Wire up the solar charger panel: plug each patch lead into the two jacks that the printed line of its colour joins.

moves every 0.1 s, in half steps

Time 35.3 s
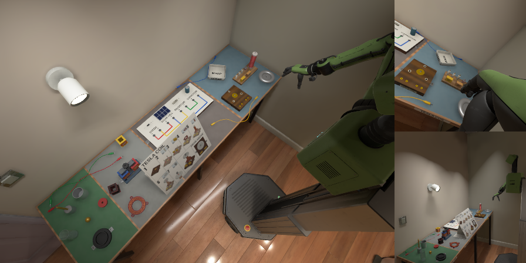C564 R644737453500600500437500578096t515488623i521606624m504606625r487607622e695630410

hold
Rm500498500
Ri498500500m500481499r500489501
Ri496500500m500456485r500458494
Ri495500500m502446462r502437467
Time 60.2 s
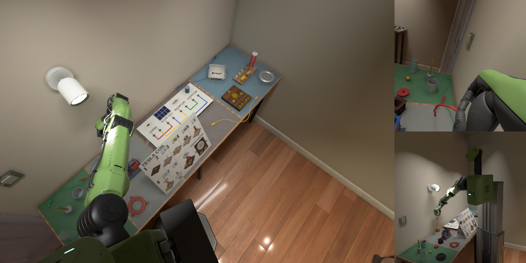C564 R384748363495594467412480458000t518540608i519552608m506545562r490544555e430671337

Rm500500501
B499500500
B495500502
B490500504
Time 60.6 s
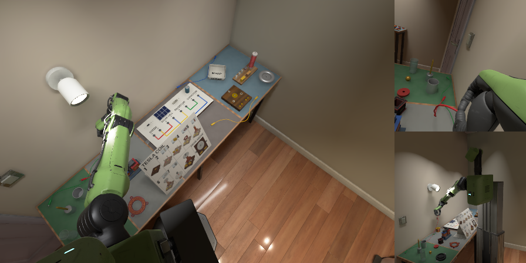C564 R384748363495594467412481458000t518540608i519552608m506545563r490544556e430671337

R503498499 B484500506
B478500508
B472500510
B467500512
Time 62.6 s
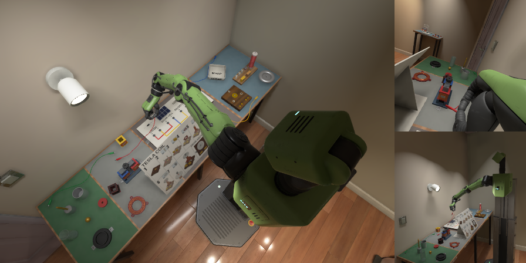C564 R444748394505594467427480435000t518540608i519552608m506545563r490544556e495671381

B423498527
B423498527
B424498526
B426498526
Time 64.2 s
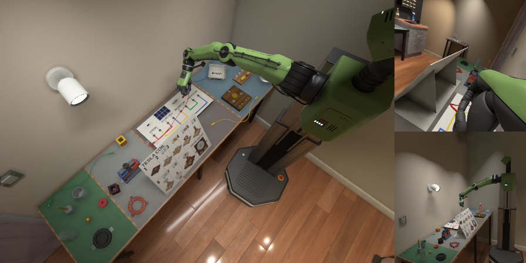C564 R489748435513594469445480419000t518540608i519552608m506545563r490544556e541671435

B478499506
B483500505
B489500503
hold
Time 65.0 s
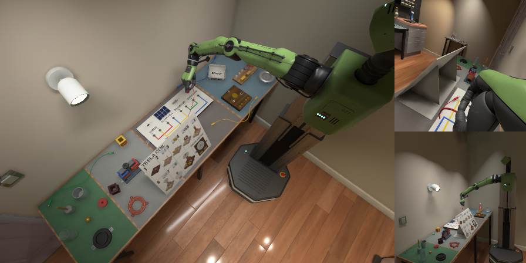C564 R496748447512594469442481421000t518540608i519552608m506545563r490544556e549670446

B500500442
R504498502 B500500449
R500498497 B500500464
B500500484
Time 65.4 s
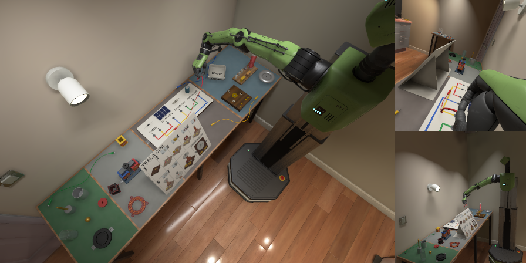C564 R509748468507594467431480431000t518540608i519552608m506545563r490544556e561671458

R495500494
R496500495
hold
hold
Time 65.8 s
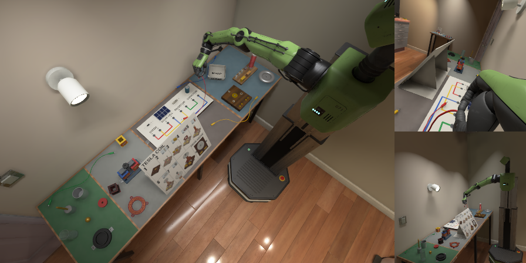C564 R509748468506594467431480431000t518540608i519552608m506545563r490544556e561671459

hold
hold
hold
R509500514503502500500
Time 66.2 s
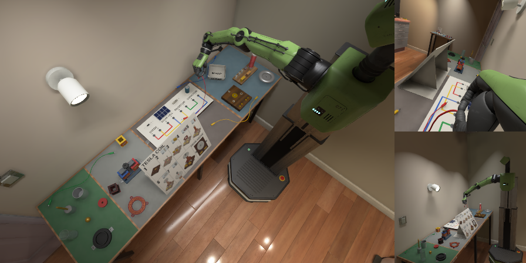C564 R509748468507594467431480431000t518540608i519552608m506545563r490544556e561671459

R517502530504506499500
R528502542506510498500
R530502548509510498500
R530502545509508498500
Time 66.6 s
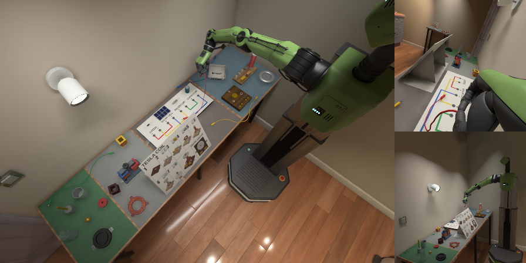C564 R514748476506595471427484434000t518540608i519552608m506545563r490544556e563672459

R527500538509508498500
R516500523
hold
hold
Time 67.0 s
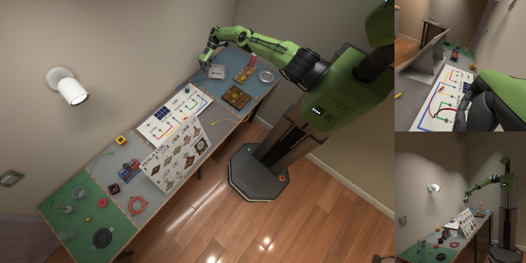C564 R517748482506596474424487436000t518540608i519552608m506545563r490544556e565673460

R500498500
R500498500
hold
R500506500e500506500
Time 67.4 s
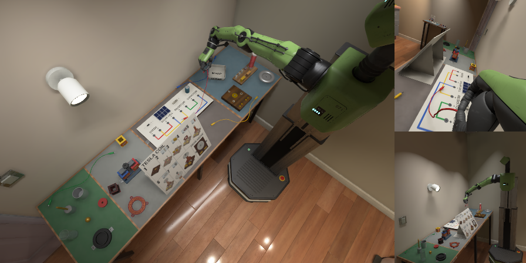C564 R517748482506596474424487436000t518540608i519552608m506545563r490544556e565672460

R500518500e500520500
R500534500e500534500
R500546500e502544499
R500556500e503550500
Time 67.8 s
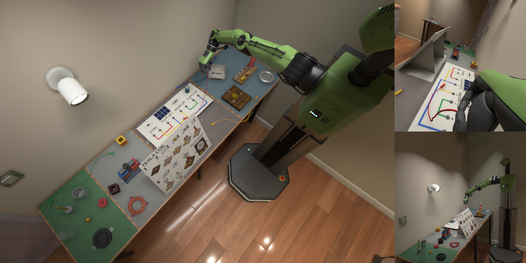C564 R517755482506596474424487436000t518540608i519552608m506545563r490544556e565679460

R500558500e503550500
R500554500e503548500
R498548501e500548500
R498546501e500548500
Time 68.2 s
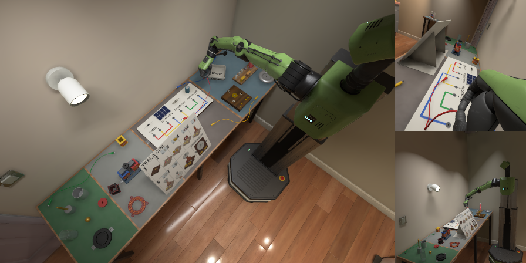C564 R518766481505597475424487436000t518540608i519552608m506545563r490544556e565689460

R498546501e500546500
R500546503e500546500
R500538503e497546500
R500524500e497534500
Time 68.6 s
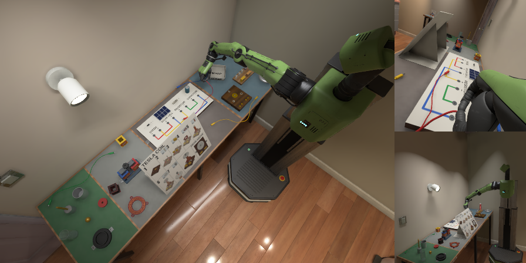C564 R518775482506596474424487436000t518540608i519552608m506545563r490544556e565699460

hold
hold
R502500499
hold
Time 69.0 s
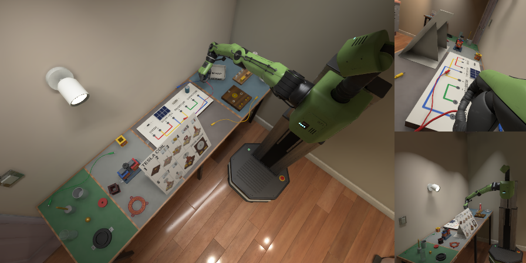C564 R517776482506596474424487436000t518540608i519552608m506545563r490544556e565700460

hold
R500500500
hold
R499500498
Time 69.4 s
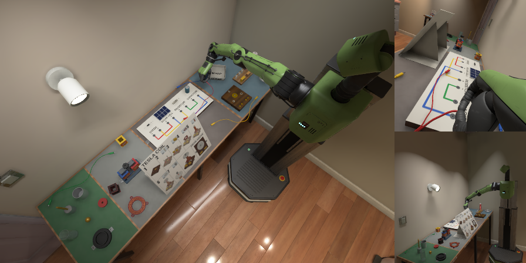C564 R517776482506596474424487436000t518540608i519552608m506545563r490544556e565700460

R485506489504496505500
R469512479509488508500
R456514469512484511500
R452516465513482512500
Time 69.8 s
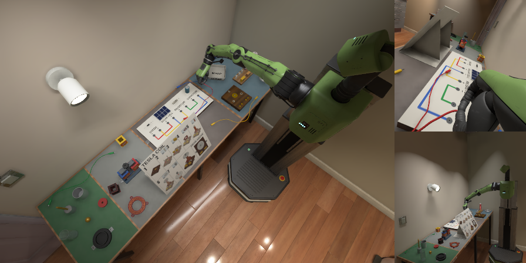C564 R512778478503598479429487430000t518540608i519552608m506545563r490544556e563699460

R454516460513482512500
R455516459513482512500
R460516458513482512500
R461516457513482512500
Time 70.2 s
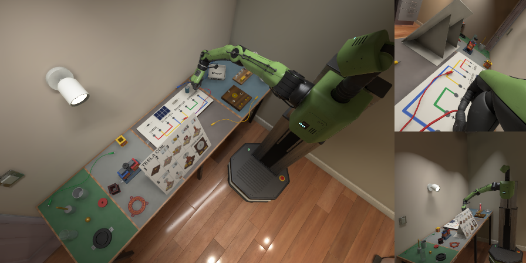C564 R503781471497599487439488422000t518540608i519552608m506545563r490544556e559695459

R468518462513482512500
R476520468514484514500
R488526479517486514500
R501532489517486514500
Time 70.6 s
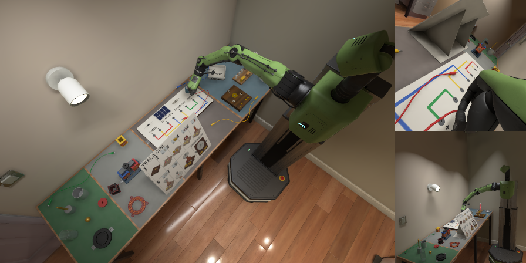C564 R497786464487599498451492413000t518540608i519552608m506545563r490544556e558694459

R517542501516488516500
R529546510516488516500
R534548513516488513500
R537544513515488511500
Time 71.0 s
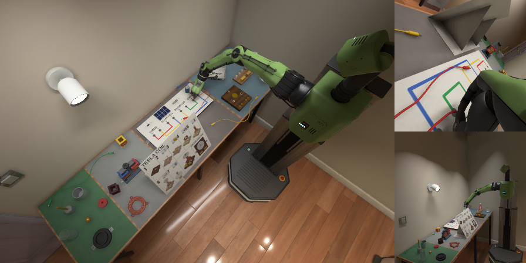C564 R501795465477597508460498409000t518540608i519552608m506545563r490544556e562697460

R534538513513492510500
R528528508509494508500
R515514503
hold
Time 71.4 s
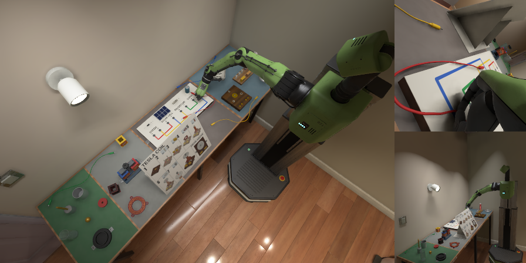C564 R507801468471595513464502407000t518540608i519552608m506545563r490544556e567700461

R502498499
hold
hold
hold
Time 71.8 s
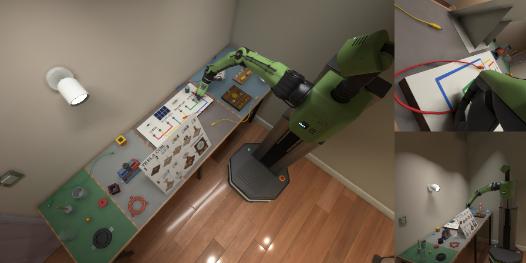C564 R507801467471595513464502407000t518540608i519552608m506545563r490544556e567700461

R500500500
Rt501509494i502493495m500500501r500499501
Rt500499498i500502498m500501504r500498504
Rt499490499i498512499m500498510r500497508
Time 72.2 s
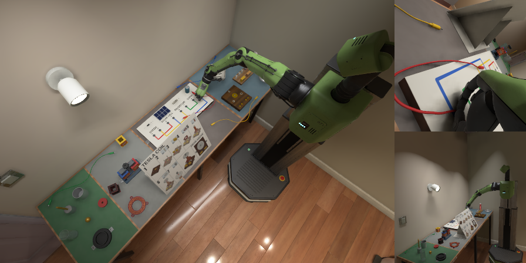C564 R507801467471595513464502407000t519540607i521553608m506545564r490543557e567700461

Rt498486499i497514500m500498509r500499507
Ri498511501m500499507r500499506
hold
hold
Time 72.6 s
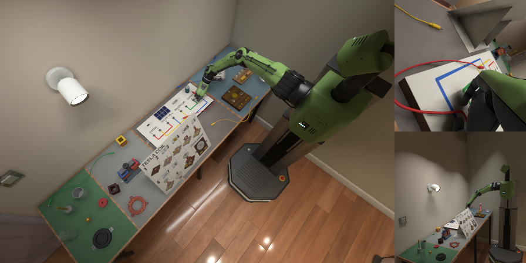C564 R507801467471595513464502407013t517527606i518567608m506544574r490540566e567700461

hold
hold
hold
R500482500496496495500
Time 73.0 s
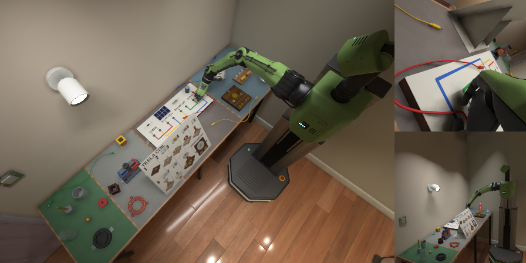C564 R507801467471595513464502407014t517527606i517567608m506544575r490540566e567700461

R496462498491492489500
R484450490489496483500
R472452479489506481500
R457470468490520482500
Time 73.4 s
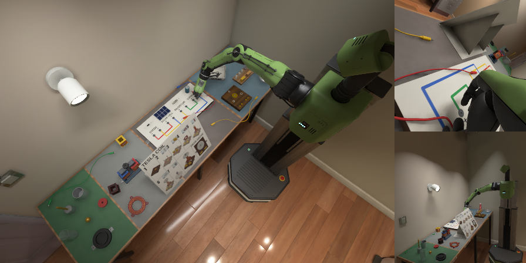C564 R504793465481598506465499406014t517527606i517567608m506544575r490540566e561694461

R449490462496532485500
R448500457499538490500
R451502457499538493500
R457502461499538496500
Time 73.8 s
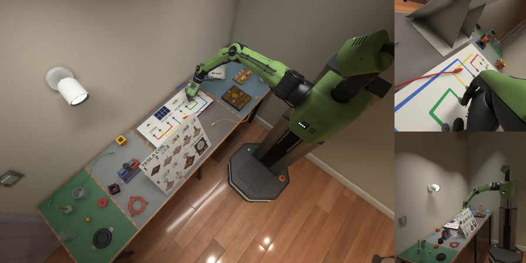C564 R494792457491599508443501418014t517527606i517567608m506544575r490540566e556691459

R458502462497538497500
R461502463496540495500
R466500463495540497500
R472500466494538500500
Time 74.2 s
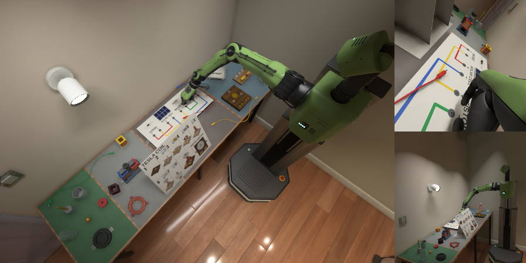C564 R487792450496600507425502434014t517527606i517567608m506544575r490540566e553689457

R476498465494538500500
R480500467493538501500
R481500469493538501500
R486500470491538502500
